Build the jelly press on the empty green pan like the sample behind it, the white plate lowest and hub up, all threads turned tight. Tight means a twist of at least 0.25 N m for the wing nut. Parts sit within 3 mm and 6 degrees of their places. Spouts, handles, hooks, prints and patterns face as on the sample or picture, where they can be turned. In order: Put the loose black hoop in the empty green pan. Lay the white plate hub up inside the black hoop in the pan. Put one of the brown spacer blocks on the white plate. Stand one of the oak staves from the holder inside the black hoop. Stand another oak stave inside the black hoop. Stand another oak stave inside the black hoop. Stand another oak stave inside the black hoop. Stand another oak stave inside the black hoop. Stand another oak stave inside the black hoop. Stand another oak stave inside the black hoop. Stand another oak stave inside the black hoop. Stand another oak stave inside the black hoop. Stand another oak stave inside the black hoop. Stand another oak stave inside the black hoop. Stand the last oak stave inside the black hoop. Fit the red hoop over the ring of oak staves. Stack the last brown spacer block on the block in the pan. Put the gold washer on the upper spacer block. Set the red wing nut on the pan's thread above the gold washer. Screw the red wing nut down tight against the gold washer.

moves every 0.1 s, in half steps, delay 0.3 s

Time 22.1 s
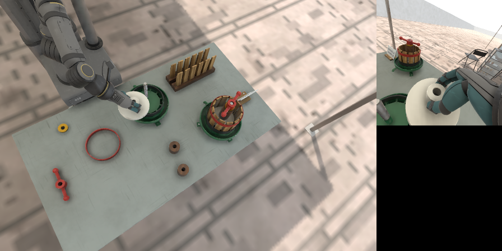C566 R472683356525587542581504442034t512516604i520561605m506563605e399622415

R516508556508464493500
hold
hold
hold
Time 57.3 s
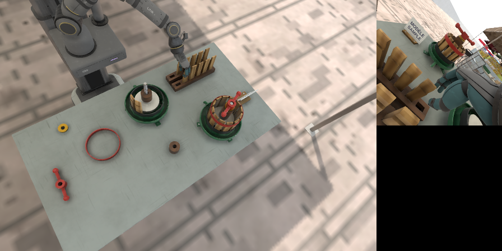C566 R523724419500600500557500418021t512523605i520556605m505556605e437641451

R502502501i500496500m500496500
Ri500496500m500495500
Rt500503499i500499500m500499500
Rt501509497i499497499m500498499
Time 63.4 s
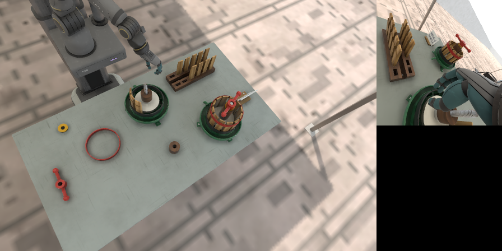C566 R488703406493600505587509451022t512522604i520557605m505557605e401622441

R570552586488554492500
R564558581488552492500e589536533
R557560563490538493500
R550558546
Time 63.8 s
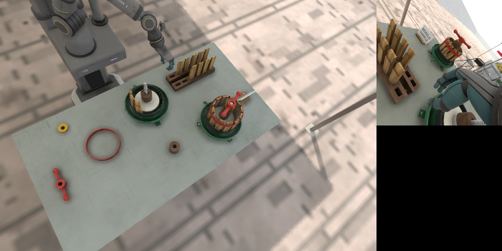C566 R502710420496600504570505429022t512522604i520557605m505557605e414626441

R545556535
R543554529t500503500i500498500m500497500
R538548527t500506500i500496500m500495500
R532538521m500495500
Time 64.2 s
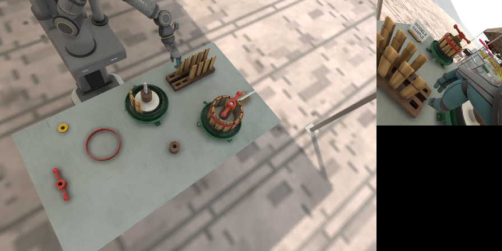C566 R511720429499600500557500418022t512522604i520557605m505557605e427632446

R519524512t500505500i500496500m500495500
Rt500505500i500496500m500495500
Rt500504500i500496500m500495500
Rt500499500i500496500m500499500
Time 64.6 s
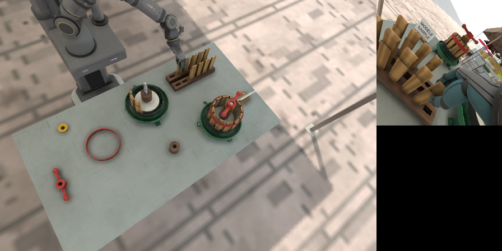C566 R517728433499600500557500418012t513528605i520553605m505552605e434638447

Rt500503499i499500500m500498499
Rt501510497i499498499m500496498
R498490499t502516495i499496498m500493497
R498474499t502517494i499494498
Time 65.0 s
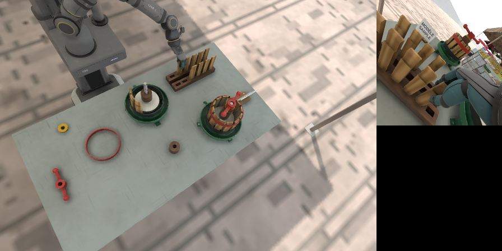C566 R517728434500600500557500418010t512527605i520550605m505550606e434638447

R497450496500498500500i499493498m499492496
R494426495503496499500
R476412476504486500500
R445410449505474503500
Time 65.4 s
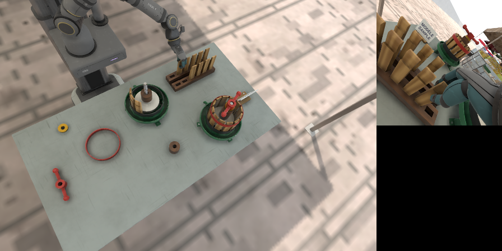C566 R517725434500600500557500418007t513530604i520551605m506550606e433637447

R413416421507464504500
R390428404505462503500
R378436401504462502500
R374444401500466500500
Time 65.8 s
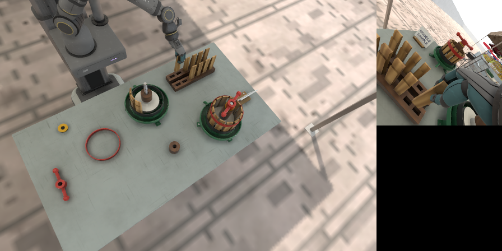C566 R510711427499600502567503426007t513530604i520550605m505549605e420629443

R371448401498468499500
R368454402498470499500
R369464401496472498500t501514495
R376480395496476498500
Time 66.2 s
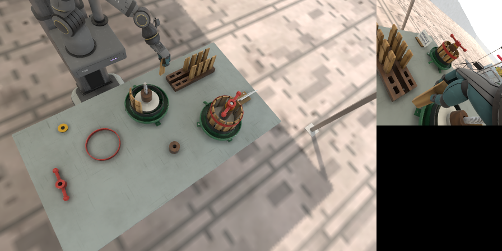C566 R490701411499600503580503441007t513530604i520550605m505549605e399622444

R397500404496480498500
R422520421496484498500
R450528449497488501500
R474528473
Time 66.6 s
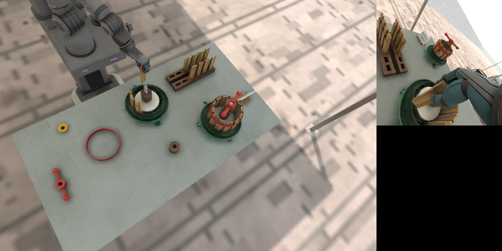C566 R469696394500600501588501452007t513530604i520550605m505549605e387621448

R490518488499496502500
hold
hold
hold
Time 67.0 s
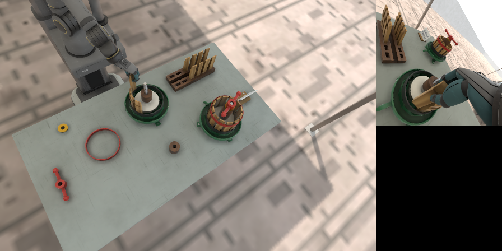C566 R462701388500600500590500457007t513530604i520550605m505549605e387621446

hold
R497504496502494496500
R495510493501490494500
R496526491501488494500t500514495
R497540492501490494500
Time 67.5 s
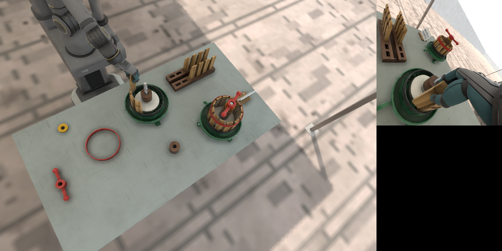C566 R463701388500600500591500458007t513530604i520550605m505549605e388621446

R498554495
R499556497
R499550497
R498538499
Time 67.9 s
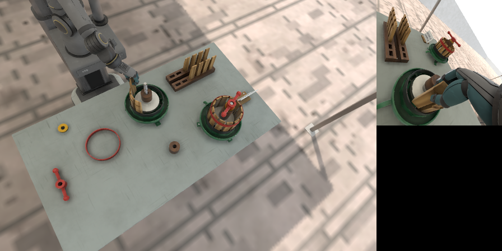C566 R462707386504600501593497464007t512530604i520550605m505549605e391621443

R499524497
hold
hold
hold
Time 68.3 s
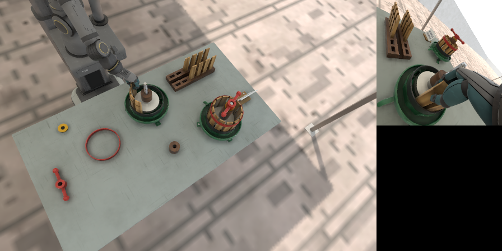C566 R462714386504600501593497464007t512530604i520550605m505549605e395621441

hold
R498510499t500507498i499497499m500496499
R498522499t500501500i500499500m500499500
R498522499t500499500i500501500m500501500
R501514498t500499500i500502500m500502500
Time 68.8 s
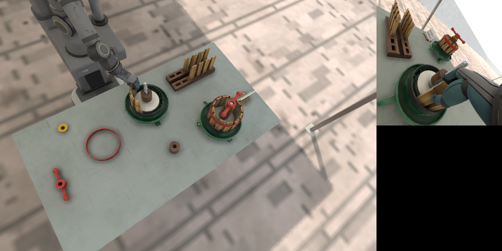C566 R462715386504600501593497464007t512530604i520550605m505549605e395621441

Rt500498500i500503500m500502500
R501498498t500498500i500503500m500503500
R498482499t500495500i500504500m500504500
R498464499t500498500i500501500m500501500
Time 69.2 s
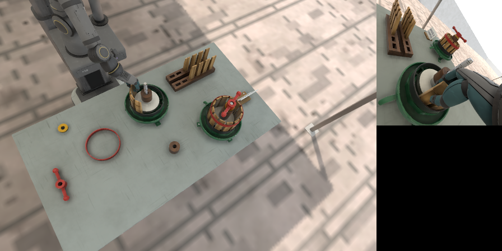C566 R462718386504600501593497464012t512528605i520552605m505552606e397622440

R500436500t501496500i500503500m500504500
R503418506500502500500
R518414534502508501500
R539424563504514502500
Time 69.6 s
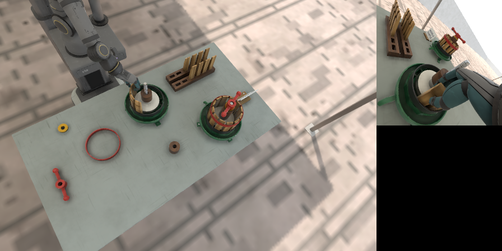C566 R462711386504600501593497464019t512524605i520556605m505555606e394621442

R580456580504518505500
R616486576506522505500
R643510563506526505500
R654520551506528505500
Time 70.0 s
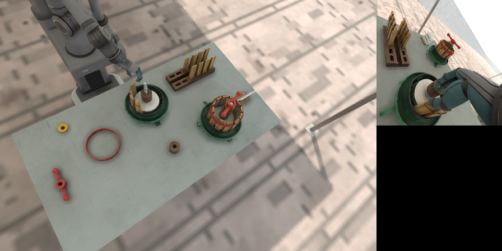C566 R470700396502600502590499457023t513522605i520557605m505557606e386621447

R658526548505532503500
R659532549502536501500e635536475
R656542556497542501500e641550501
R648550563495546502500
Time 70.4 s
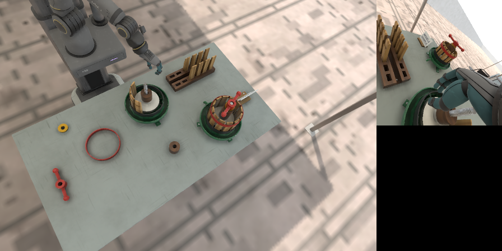C566 R492702405499600505584503445023t513522605i520557605m505557606e403622442

R627558568491548500500
R604562565490544497500
R578562554490532497500
R559560542
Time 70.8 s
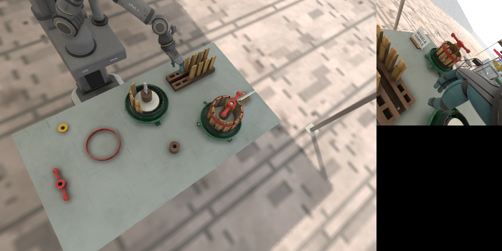C566 R517710415499600504568504426023t513522605i520557605m505557606e426632443

R549556532
R543554529t500505500i500497500m500496500
R538548527t500507500i500495500m500494500
R532540521i500495500m500494500
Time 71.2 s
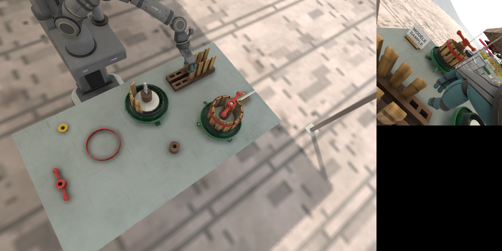C566 R529720423500600500557500418023t513522605i520557605m505557606e439643449

R518524514t500506500i500495500m500494500
R508512506t500506500i500494500m500494500
R502502501t500501499i500494500m500498499
Rt500504498i500498499m500497498
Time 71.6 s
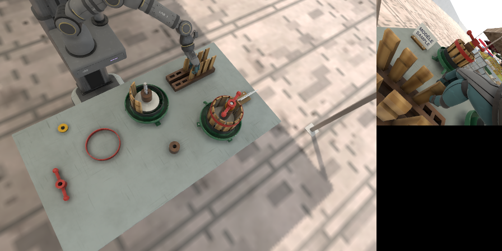C566 R535728428500600500557500418010t513529605i520552606m505551606e445651450

Rt501511496i499497498m500495497
Rt502517494i499496498m500493497
R498490499t502518494i499494498m500492497
R498474499
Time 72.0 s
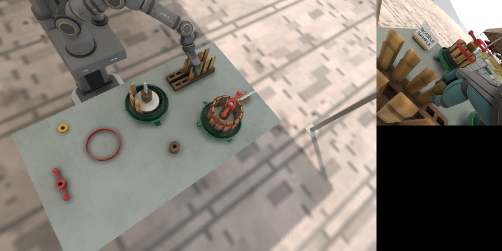C566 R535728428500600500557500418009t513528605i520550605m505549605e445651451

R496450498i498493497
R492424494m499491496
R469410482502500501500
R433410463
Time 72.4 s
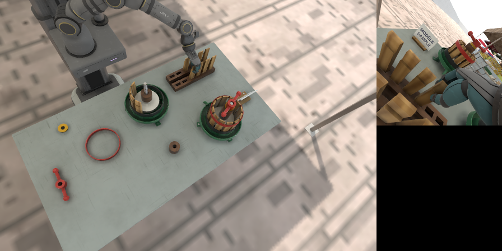C566 R535725428500600500557500418007t513530604i520550605m506550606e444650450

R396420444501502503500
R370432430
R356444425501502503500
R351454423501500503500
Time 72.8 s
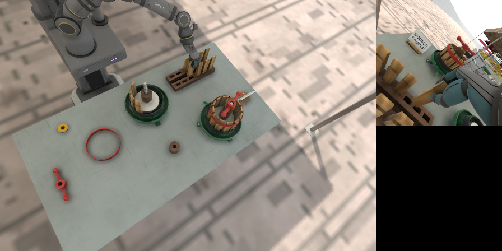C566 R527711423500600500557500418007t513530604i519550605m506550606e435639448

R348460424
R348466424
R348472424
R351480423500500500500
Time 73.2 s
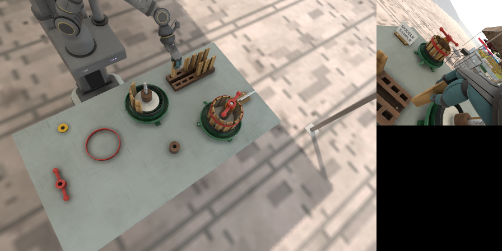C566 R503702411499600500556501417007t513530604i519550605m506550606e414626445

R367492431
R393506445
R429516463500500500500
R463518481
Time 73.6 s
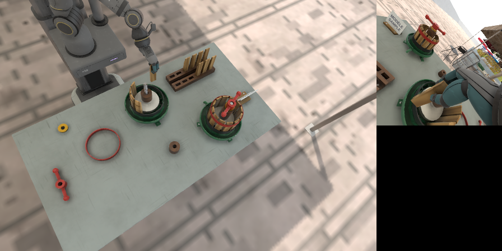C566 R478698398500600500557500418007t513530604i519550605m506550606e394621445

R485514490
hold
hold
hold
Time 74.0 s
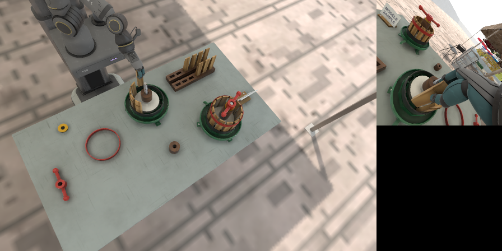C566 R469701394500600500557500418007t513530604i519550605m506550606e388621446

hold
R495504497498494499500
R491510495496488498500
R489526494496488498500
R491542495496492498500
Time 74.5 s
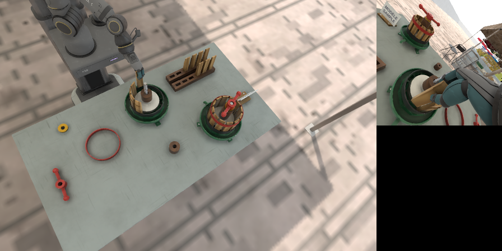C566 R469701394500600500557500418007t513530604i519550605m506550606e388621446

R496554495
R499558497
R501550498
R500538500
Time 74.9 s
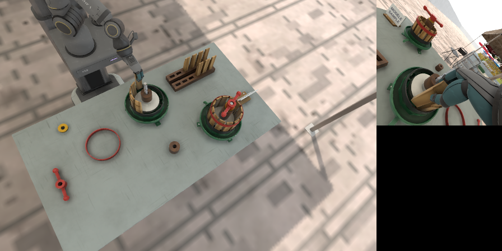C566 R468708393501600498562498421007t513530604i519550605m506550606e389621445

R498522499t501515495i500493498
R498510499
hold
hold
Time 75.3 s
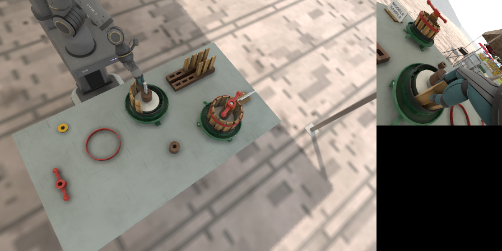C566 R468714393501600498562498421007t513530605i520550605m506550606e394621444

hold
R501512498t500508498i499497499m499495498
R501522498t500500499i499500500m500499500
R500524500t500499500i500501500m500501500
R498514499t500499500i500502500m500502500
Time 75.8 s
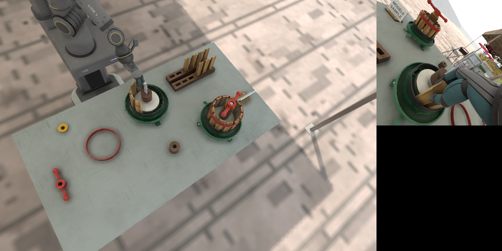C566 R468715393501600498562498421008t513530605i520550605m505550606e394621444

R498504499t500499500i501503500m500503500
R499498497t500498500i500503500m500503500
R499482497t500495500i500504500m500504500
R501464498t500498500i500501500m500501499
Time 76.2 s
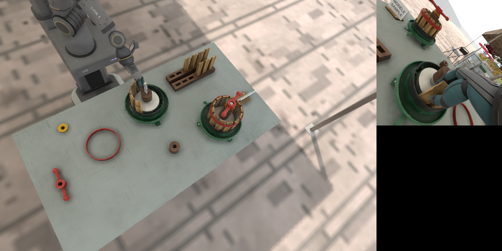C566 R468718393501600498562498421012t513528605i521553605m506552606e397621443

R501436498t500495500i500503500m500504499
R508420506
R535428532497500501500
R572448562496502500500m500501500
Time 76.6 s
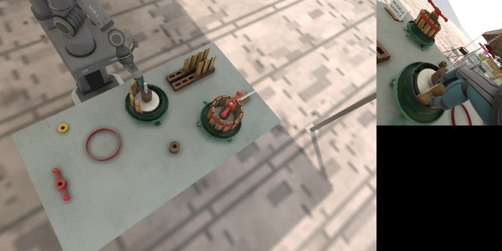C566 R468713393501600498562497421018t513524605i521555605m506555605e393621444

R603480587496504500500
R622500599
R628518605502504501500
R630526606504504500500
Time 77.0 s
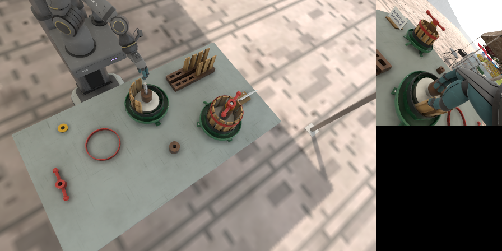C566 R477703401501600496561496421023t513521605i521557605m506557605e393621446

R629534603506504501500e621536511
R626540599507504499500
R612548588
R595556574505502498500
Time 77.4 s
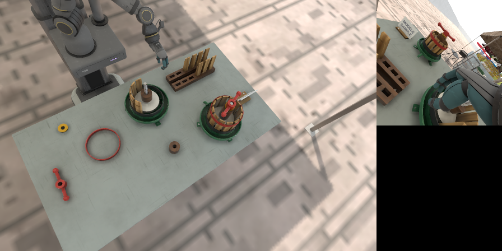C566 R499707419500600497559498419023t513521605i521557605m506557605e411625445

R573558556503502499500
R558558541
R550556535
R545554530t500505500i499497500m500497500
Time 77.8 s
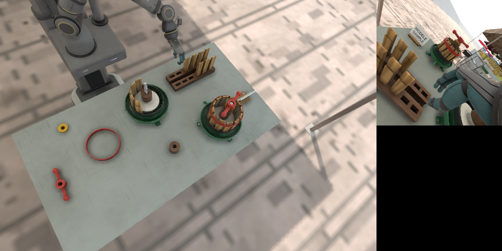C566 R516716433499600500557500418023t513521605i521557605m506557605e428633449

R538548527t500507500i499495500m500495500
R530538520i500495500
R519522512t500506500i500495500m500495500
R509510505t500506500i500495500m500495500
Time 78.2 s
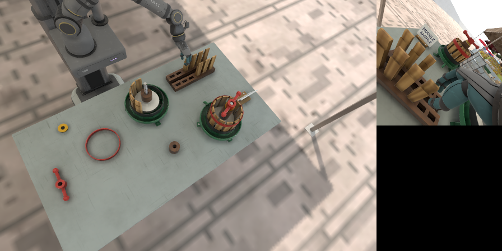C566 R524725438499600500557500418018t513525605i520555605m506555605e437641451

Rt500506500i500495500m500495500
Rt500504499i500499500m500499500
Rt501510496i499497498m499497498
Rt502515494i499494497m499495497
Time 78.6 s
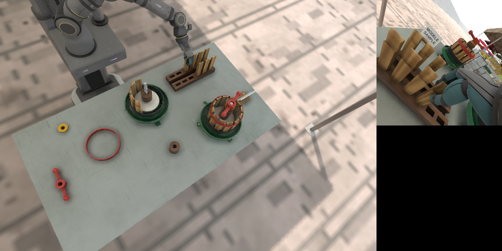C566 R526728440500600500557500418009t513529606i520550606m506551606e440644452

R499492497t502516493i499492497m499493496
R499478497
R499456497m500493497
R497432496500502500500
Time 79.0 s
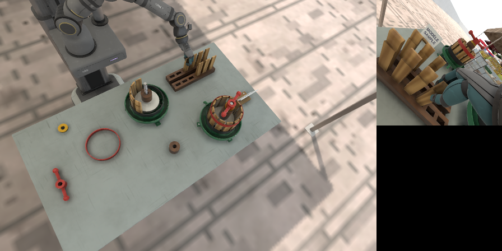C566 R526728440500600500557500418007t513531604i520551605m505551605e440644452

R481414484500508500500t501515495
R454410458500518500500
R427416433500526500500
R406428413500530500500
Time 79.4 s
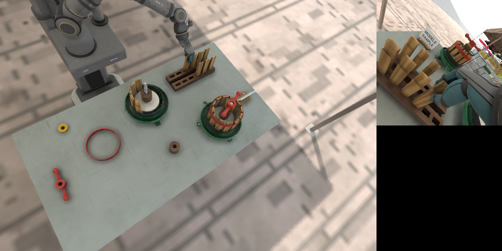C566 R525717439500600500555500417007t513531604i521550605m506551605e437641451

R392440404500532500500
R386450398499534502500
R383456396499536502500
R383462396499536502500
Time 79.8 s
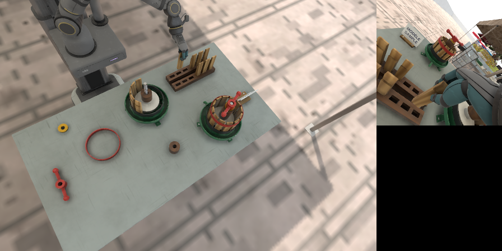C566 R512706427500600500543500410007t513531604i521550605m506551605e425631448

R383470395500534500500
R386478398500532500500
R400492410502528501500
R423506431501522503500
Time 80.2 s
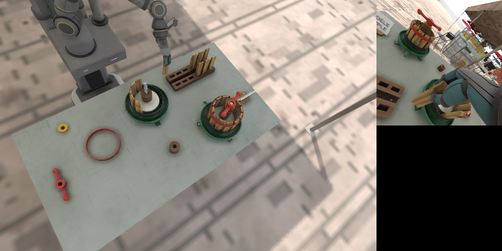C566 R493699410500600500524500403007t513531604i521550605m506551605e411625446

R451516456499516502500
R475518478
R489512490
hold
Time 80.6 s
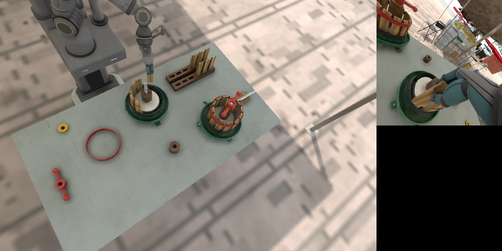C566 R479699398500600500510500401007t513531604i521550605m506551605e404623444

R499502497
hold
hold
hold
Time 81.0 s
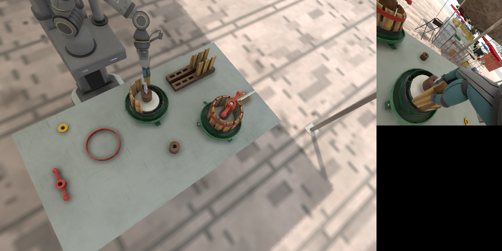C566 R478701397500600499508500400007t513531604i521550605m506551605e404623444

R494512499499502497500
R488526501498506495500
R488548501497506494500
R493560501
R496562498
R498552499
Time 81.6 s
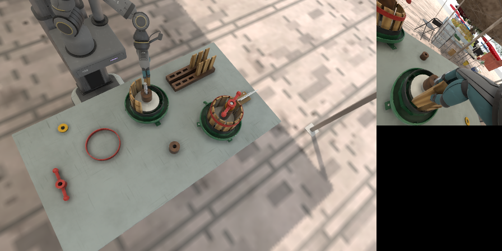C566 R477705397502600499506498400007t513531604i521550605m506551605e404623444

R498532499t503515494i498492497
R498516499
hold
hold
